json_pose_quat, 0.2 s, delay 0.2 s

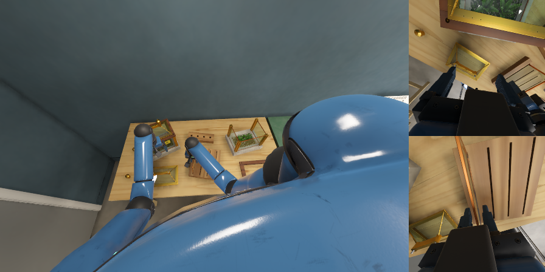R 436 -138 99, 0 0 -100, -59 -81 0, 27. L 531 49 218, 0 0 -100, 0 -100 0, 94. Base. Camera 92 -32 957, 48 -25 -84, -46 -89 0
{"right": {"position": [0.436, -0.138, 0.099], "rotation": [0.001, -0.951, 0.311, 0.002], "gripper": 0.027}, "left": {"position": [0.531, 0.049, 0.218], "rotation": [0.000, -1.000, 0.000, 0.000], "gripper": 0.094}, "base": [0.000, 0.000, 0.000]}

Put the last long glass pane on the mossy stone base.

{"right": {"position": [0.436, -0.138, 0.088], "rotation": [0.002, -0.950, 0.311, 0.001]}, "left": {"position": [0.532, 0.049, 0.218]}}
